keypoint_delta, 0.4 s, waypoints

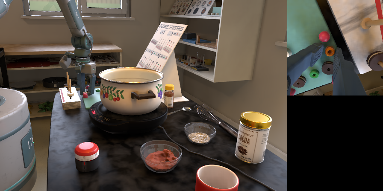R -284 375 1140, -4 100 2, -93 -4 37, 29. Base. Camera 397, 1 32 95, 100 -2 0

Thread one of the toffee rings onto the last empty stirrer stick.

R501501499492499504513500496 B500500500
